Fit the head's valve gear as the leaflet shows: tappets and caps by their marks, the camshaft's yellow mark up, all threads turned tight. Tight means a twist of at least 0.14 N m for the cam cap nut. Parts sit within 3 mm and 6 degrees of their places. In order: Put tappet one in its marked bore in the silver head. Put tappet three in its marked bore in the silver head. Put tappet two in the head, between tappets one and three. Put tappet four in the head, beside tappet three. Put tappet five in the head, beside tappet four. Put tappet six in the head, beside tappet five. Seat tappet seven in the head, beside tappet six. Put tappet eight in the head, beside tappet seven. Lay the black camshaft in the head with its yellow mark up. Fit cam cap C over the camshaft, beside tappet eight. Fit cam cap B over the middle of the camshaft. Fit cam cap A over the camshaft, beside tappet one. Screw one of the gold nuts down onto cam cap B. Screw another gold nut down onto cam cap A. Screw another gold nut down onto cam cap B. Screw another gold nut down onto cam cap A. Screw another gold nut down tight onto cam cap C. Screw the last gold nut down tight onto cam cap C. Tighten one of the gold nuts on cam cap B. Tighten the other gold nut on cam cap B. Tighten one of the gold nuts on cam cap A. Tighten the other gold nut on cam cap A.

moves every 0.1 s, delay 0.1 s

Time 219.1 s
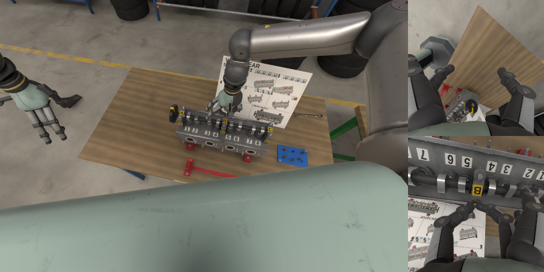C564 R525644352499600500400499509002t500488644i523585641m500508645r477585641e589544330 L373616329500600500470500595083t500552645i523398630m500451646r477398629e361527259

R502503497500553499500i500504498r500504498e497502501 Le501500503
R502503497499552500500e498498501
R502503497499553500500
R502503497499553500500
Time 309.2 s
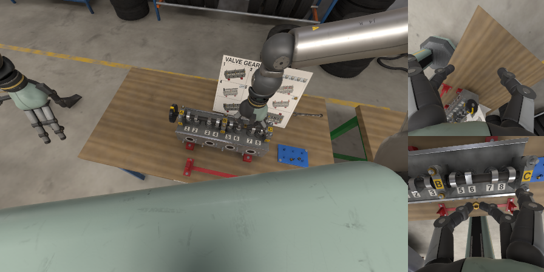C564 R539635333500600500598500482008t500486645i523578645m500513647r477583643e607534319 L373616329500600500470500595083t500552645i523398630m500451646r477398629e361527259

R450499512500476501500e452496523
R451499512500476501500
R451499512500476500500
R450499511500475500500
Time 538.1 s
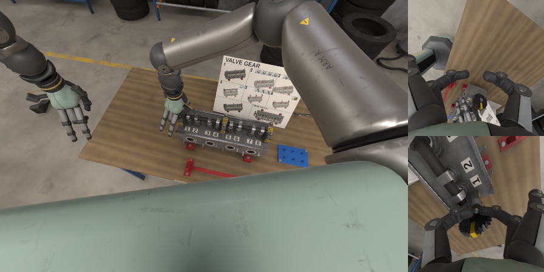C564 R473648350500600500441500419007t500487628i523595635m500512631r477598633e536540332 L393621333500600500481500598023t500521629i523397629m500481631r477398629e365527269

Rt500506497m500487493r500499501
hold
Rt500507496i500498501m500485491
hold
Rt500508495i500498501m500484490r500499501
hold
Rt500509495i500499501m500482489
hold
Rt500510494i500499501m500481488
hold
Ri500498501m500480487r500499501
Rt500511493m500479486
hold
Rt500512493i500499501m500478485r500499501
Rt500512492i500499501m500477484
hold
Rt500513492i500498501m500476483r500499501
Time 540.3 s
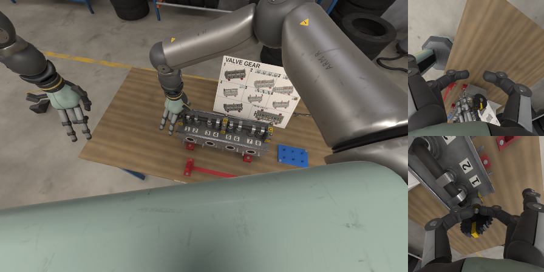C564 R474648350500600500436500423007t500487628i523587640m500513631r477594636e536540332 L393621333500600500481500598023t500521629i523397629m500481631r477398629e366527269

R502500499500506501500t500516489i500498501m500472478
hold
Ri500498501m500471476r500499500
R501500499501501500500
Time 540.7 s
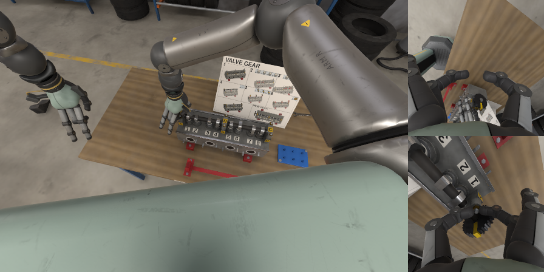C564 R474648350500600500431500427008t500487628i523585641m500513631r477593637e537541333 L393621333500600500481500598023t500521629i523397629m500481631r477398629e365527269

Rt500517488m500470475r500499500
R501500500500501500500
Rt500518487i500498501m500469473r500503498
hold
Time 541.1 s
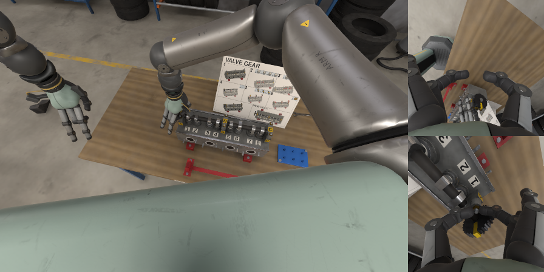C564 R473648350500600500431500428008t500487628i523585642m500513631r477588641e537541333 L393620333500600500481500598023t500521629i523397629m500481631r477398629e365527269

R501500500500502500500t500519486i500498501m500468472
R501500500500505500500
R501500499500508500500i500498501m500467471r500502499
R501500500501507501500t500520485m500467470r500501499
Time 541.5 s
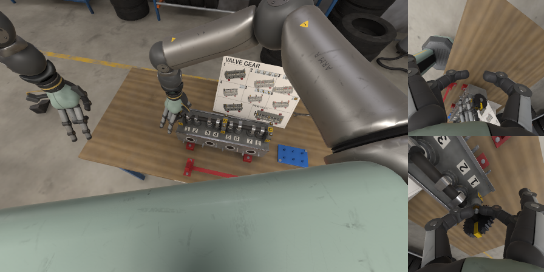C564 R473648350500600500428500430008t500487628i523583643m500513631r477590640e537541333 L393621333500600500481500598023t500521629i523397629m500481631r477398629e365527269

Ri500498501m500466469
hold
R501500500500501500500t500521484i500498501m500465467r500497502
Rr500495503
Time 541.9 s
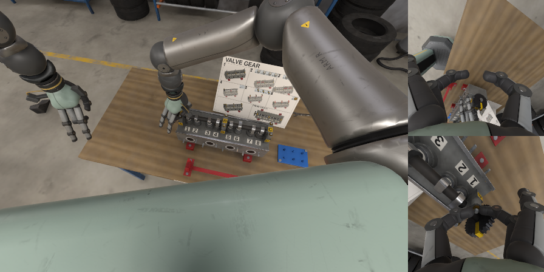C564 R473648350500600500426500433008t500487628i523581644m500513631r477590639e537542333 L393620333500600500481500598023t500521629i523397629m500481631r477398629e365527269

hold
R501499499500500500500t500522483i500498501m500464465
Rt500522482m500464464r500497501
hold
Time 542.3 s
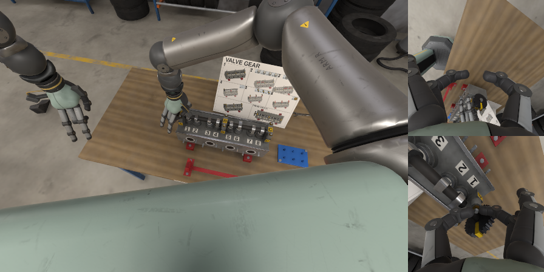C564 R474648350501600500426500433007t500487629i523579645m500513631r477584642e537542332 L393621333500600500481500598023t500521629i523397629m500481631r477398629e365527269

Rr500497502
Rt500520485i500499500m500467470r500496502
Rt500509495m500483490r500499501
Rt500499500i500501500m500499500r500501499
Ri500501500m500501500
Rt500499500
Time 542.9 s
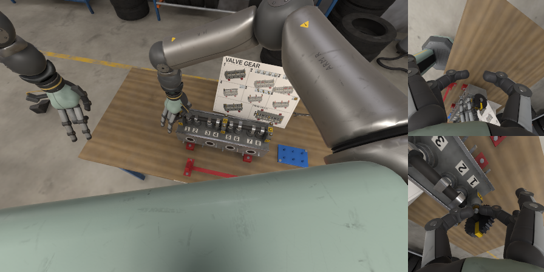C564 R473648350500600500426500433008t500487629i523579645m500513632r477582643e537542333 L393620333500600500481500598023t500521629i523397629m500481631r477398629e365527269

Rt500498500m500502500
Rt500497500m500503500
Rt500494500i500505497m500506500r500505497
Rt500493500i500513492m500506499r500511493
Ri500515491m500504499r500513491
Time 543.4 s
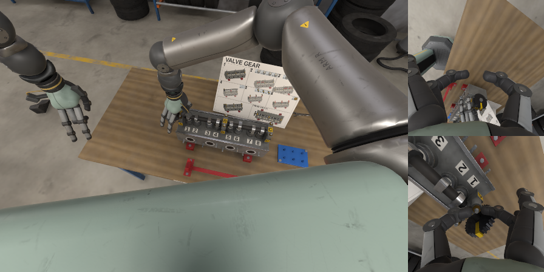C564 R473648350500600500426500433016t500483629i523581644m500517631r477585641e537542332 L393621333500600500481500598023t500521629i523397629m500481631r477398629e365527269

Ri500516490r500512492
Ri500512491r500509494
Ri500508494r500506495
R501491499r500503497
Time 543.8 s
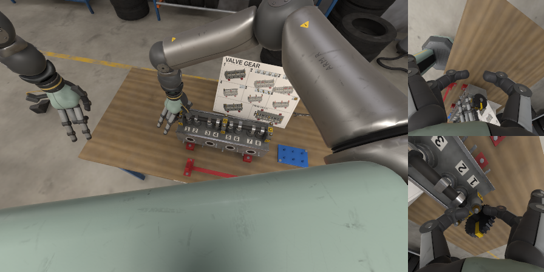C564 R473648350500600500426500433023t500479628i523599632m500520631r477600631e537542332 L393620333500600500481500598023t500521629i523397629m500481631r477398629e365527269

R502482500500502501500i500503498r500503497
R502478503500509501500r500502498
R503479506500517500500
R503484509500525500500i500501499r500503498
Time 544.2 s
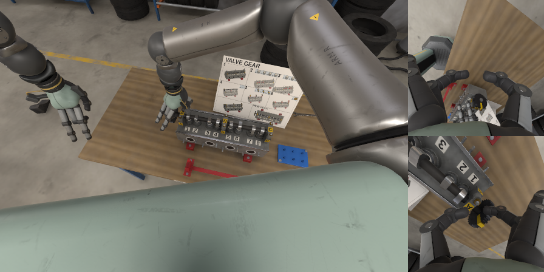C564 R474640351499600500417500444023t500478629i523601631m500520631r477598633e539538333 L393620333500600500481500598023t500521629i523397629m500481631r477398629e365527269

R504490511500531500500i500502498r500503498
R503494512500534500500r500504496
R503496512500534500500e495500499
R504499511500533499500r500503497e492498498
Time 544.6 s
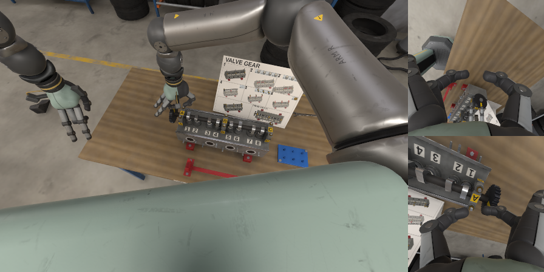C564 R475637356500600500401500489024t500478629i523601631m500520631r477599632e540539333 L393621333500600500481500598023t500521629i523397629m500481631r477398629e365527269

R504501512500534500500r500502498e495503499
R503504510500532500500e496509500
R503504509500529500500e494504499
R503505506500522500500e494503499
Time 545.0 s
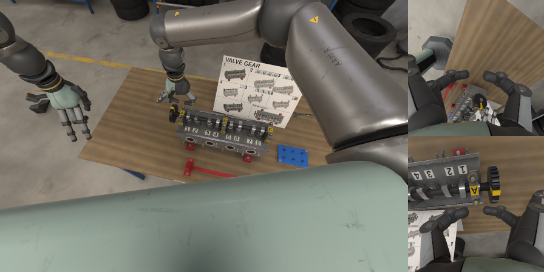C564 R476639361500600499405500531024t500478629i523601631m500520631r477598633e539540333 L393620333500600500481500598023t500521629i523397629m500481631r477398629e365527269

R503505505501513500500r500503498
R502504502501506500500
Rr500504496
Rr500503497
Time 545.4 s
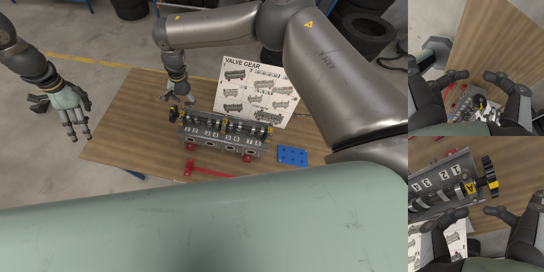C564 R476641363500600500412500548024t500478629i523601631m500520631r477600632e538542333 L393621333500600500481500598023t500521629i523397629m500481631r477398629e365527269

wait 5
R501499498
hold
hold
R502507498500499500500t500501500i500502498m500499500
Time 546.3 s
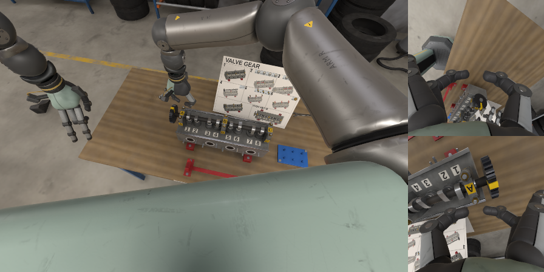C564 R476641363500600500412500548024t500478629i523601631m500520631r477602629e538542333 L393621333500600500481500598023t500521629i523397629m500481631r477398629e365527269

R503515497m500498499
R503518497t500503499i500500499m500495498r500498502
R501515499t500500501i500502498m500499500r500501500
R501509499t500502499i500501499m500497499r500498501
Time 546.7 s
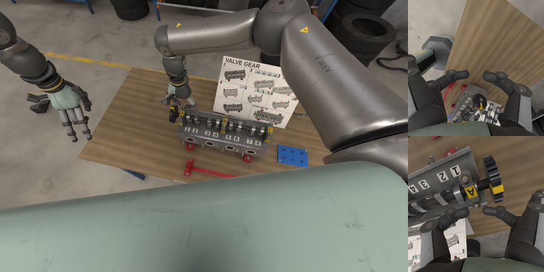C564 R476646363500600500412500547021t500479628i523600631m500518630r477602629e538546333 L393621333500600500481500598023t500521629i523397629m500481631r477398629e365527269

Rt500500501i500504497m500501501r500501499
Rt500501500
Rm500500501r500503497
Rt500504500m500496501
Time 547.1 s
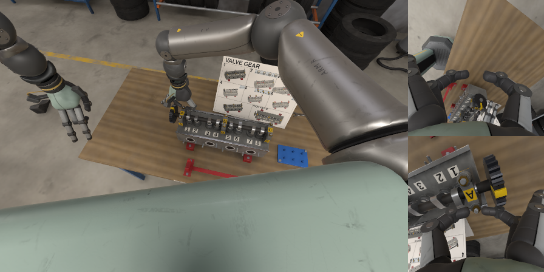C564 R476649363500600500412500547019t500480629i523601631m500517630r477600632e537547333 L393621333500600500481500598023t500521629i523397629m500481631r477398629e365527269

Rt500505500
Rt500505500m500495500
Rt500504500m500495500
Rt500503500m500500499
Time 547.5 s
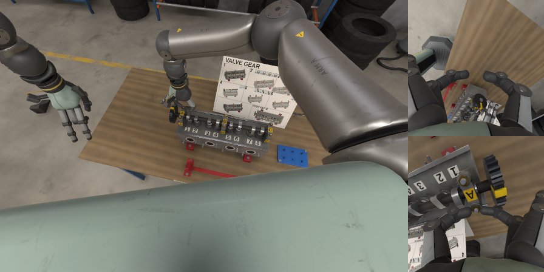C564 R476649363500600500412500547012t500484629i523602629m500514631r477599632e537547333 L393621333500600500481500598023t500521629i523397629m500481631r477398629e365527269

Rt500503500
Rt500500499i500499501m500496498r500503497
Rt500501498i500496503m500493497r500501499
Ri500495504r500499500
Ri500495504r500499501
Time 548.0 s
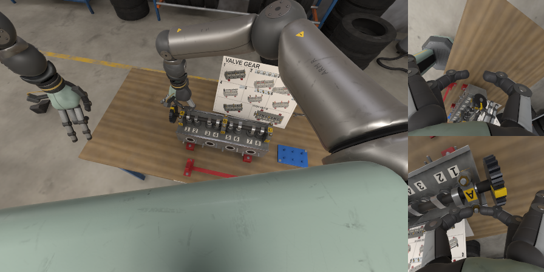C564 R476649363500600500412500547009t500486629i523601630m500513630r477598633e537547333 L393621333500600500481500598023t500521629i523397629m500481631r477398629e365527269

Ri500494505
R502499498500501500500t500502499i500494505m500493498r500500499
R502499498500507500500t500503499i500493505m500493497r500499501
R502499498500516500500i500496503m500492496r500497502
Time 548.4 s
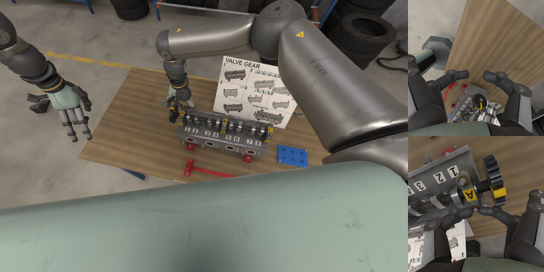C564 R476649363500600500412500548009t500486628i523595636m500512631r477596635e537547333 L393621333500600500481500598023t500521629i523397629m500481631r477398629e365527269

R502500498500527500500t500504498i500497502m500490495r500493505
R502500499500536500500t500505498i500496502r500496503e500504500
R503500499500541500500t500505497i500496502m500489494r500498501e499501500 Le501501502
R502499499500540500500t500504498m500491496
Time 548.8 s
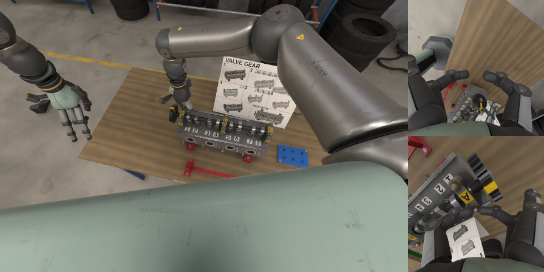C564 R476648363500600500435500576009t500486628i523590639m500512631r477588640e538548333 L393620333500600500481500598023t500521629i523397629m500481631r477398629e365527269

R502500498500533500500t500501499i500502499m500497498r500501499
R502500498500523500500t500499500i500503498m500501500
R503500498500512500500
Rt500498500m500501500
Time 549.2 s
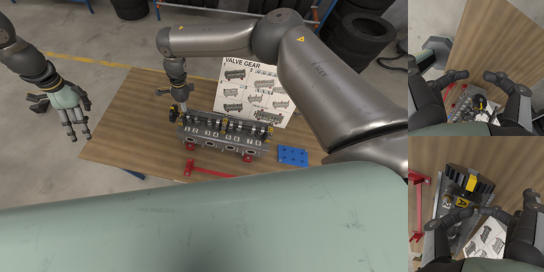C564 R476648363500600499477501597009t500486628i523589640m500513631r477585642e538551333 L393621333500600500481500598023t500521629i523397629m500481631r477398629e365527269

Rt500498500i500501500m500501500
Rt500496500m500503500
Rm500504500
Rm500504500
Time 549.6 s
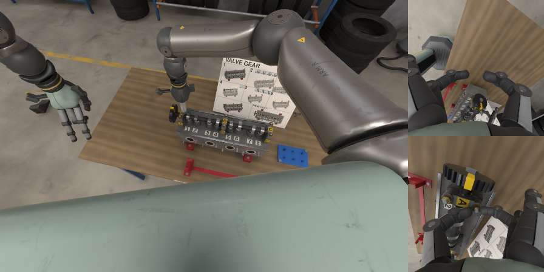C564 R477648363500600499481501598013t500484628i523591638m500515631r477585642e539551333 L393620333500600500481500598023t500521629i523397629m500481631r477398629e365527269

R501499499501499500500i500503498r500507495
R500498499501492500500i500507495m500501500r500512492
R500496499501483500500t500499501r500510493
R501497499500468500500i500505496m500499500r500514489e493489500
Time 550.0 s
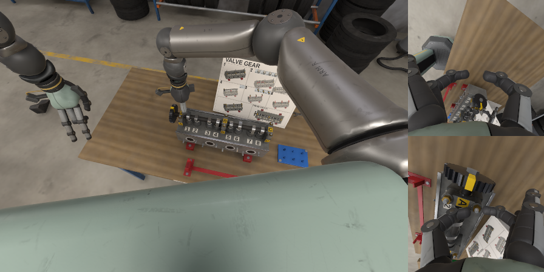C564 R476648363500600500476500597019t500482628i523593637m500518631r477587641e539551333 L393620333500600500481500598023t500521629i523397629m500481631r477398629e365527269

R502499499500456500500t500502501i500507494m500498500r500511491
R502500499500462500500t500505501m500495500
R502502499500476500500t500505500m500495500
R501501499500489500500t500504500m500495500r500504496
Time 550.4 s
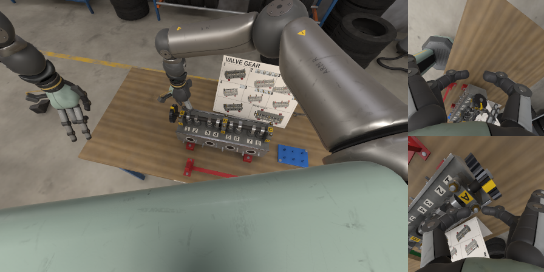C564 R476648363500600501430500572016t500482629i523600632m500517631r477599633e537546333 L393620333500600500481500598023t500521629i523397629m500481631r477398629e365527269

Rt500504500m500495500
Rm500500499
R502499498500500500500t500503497m500492495r500503498
Rt500509493i500497502m500483489r500501499
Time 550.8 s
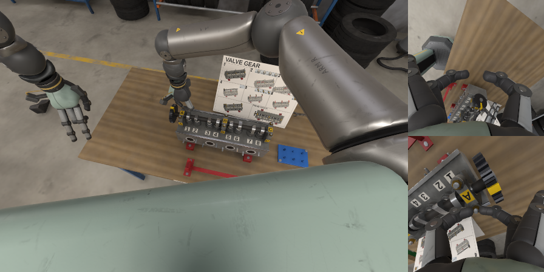C564 R476648363500600500423500564009t500486630i523602630m500513631r477599633e537546333 L393620333500600500481500598023t500521629i523397629m500481631r477398629e365527269

Rt500506495i500496503m500486492r500499500
Rt500507495i500496503m500484491r500497502
Ri500499501r500494504
Rt500508495m500483490r500495504
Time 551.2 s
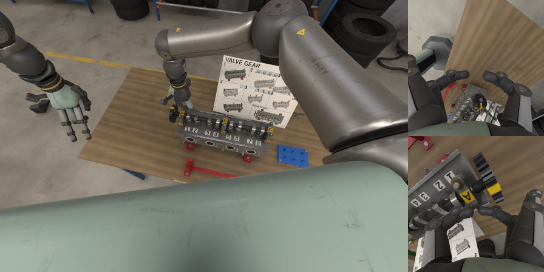C564 R476648363500600500423500564007t500487628i523594636m500512630r477598633e537546332 L393620333500600500481500598023t500521629i523397629m500481631r477398629e365527269

Rt500509495i500502498
Rt500509494i500501499m500482489r500496503
hold
Rt500510494i500497502m500481488r500497502
Rt500510493m500480487
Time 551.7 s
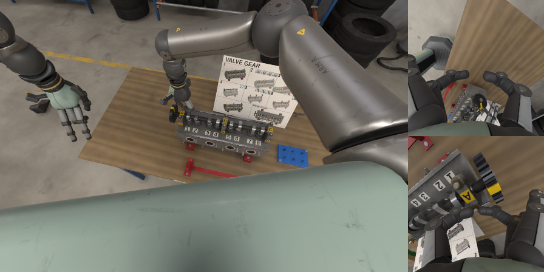C564 R476648363500600500423500564007t500487628i523595635m500512630r477591638e537546333 L393620333500600500481500598023t500521629i523397629m500481631r477398629e365527269

hold
Rt500511493i500496502m500479486r500498501
hold
Rt500512492i500496502m500477485r500498501
hold
R502500499500501500500t500513491i500498502m500476483r500499501
R502500499500505500500
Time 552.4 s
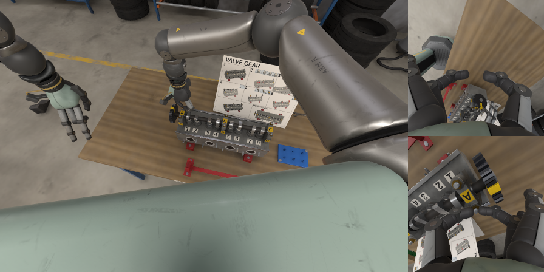C564 R476648363500600500423500564007t500487628i523589639m500512631r477588639e537546333 L393620333500600500481500598023t500521629i523397629m500481631r477398629e365527269

R502500498500510501500t500514490i500498501m500475481r500498501
R502500498500513501500
R502500498500513500500
R502500498500513500500t500515489i500499501m500473479r500499501
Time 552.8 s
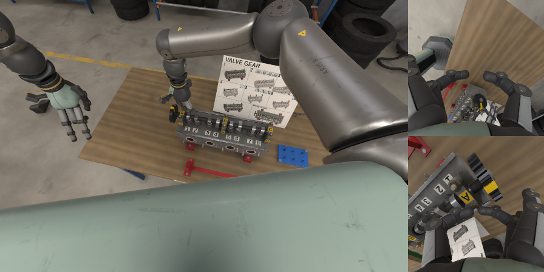C564 R476648363500600500432499573007t500487628i523587640m500512631r477587641e538547333 L393620333500600500481500598023t500521629i523397629m500481631r477398629e365527269

R502500498500513500500
R502500498500513500500
R502500498500513500500t500516488i500498501m500472477r500498501e496501500
R502500498500514500500
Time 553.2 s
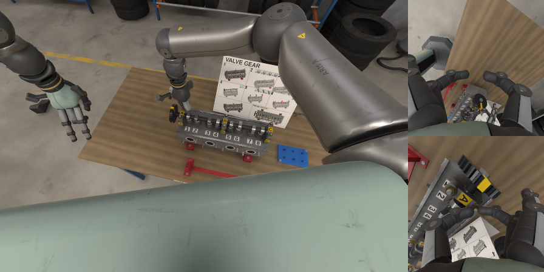C564 R476648363500600500447500585007t500487628i523586641m500512631r477586641e538549333 L393620333500600500481500598023t500521629i523397629m500481631r477398629e365527269

R502500498500513500500t500517488i500498501m500471476r500498501
R502500498500508500500
Rt500518487i500499501m500470475r500499501
Rt500518486i500498501m500469474r500498501
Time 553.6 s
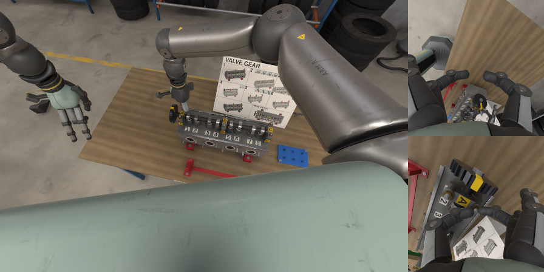C564 R476648363500600500462500592007t500487628i523584642m500512631r477584642e538549333 L393621333500600500481500598023t500521629i523397629m500481631r477398629e365527269

hold
Rt500519485m500468472
hold
R502500498500501500500t500520485i500499500m500467471r500499500
R502500498500505500500
R502500498500510500500t500520484i500498501m500467469r500499501
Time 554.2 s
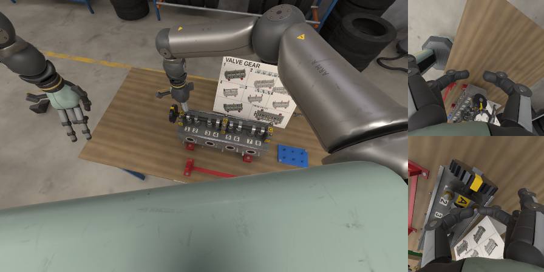C564 R476648363500600500463500593007t500487629i523581643m500512631r477581643e538549333 L393621333500600500481500598023t500521629i523397629m500481631r477398629e365527269

R502500498500513500500
R502500498500512500500t500521483m500466467r500498501
R502500498500508500500
Rt500522482i500499501m500465466
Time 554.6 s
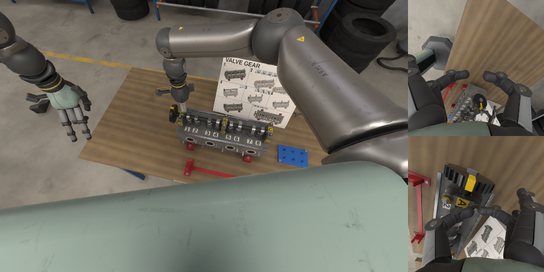C564 R476648363500600500478500598007t500487629i523580644m500512631r477580644e538550333 L393621333500600500481500598023t500521629i523397629m500481631r477398629e365527269

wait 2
Rt500512492i500499500m500478485
Rt500499500i500500499m500499500
Rm500500501
Rt500499500m500501500
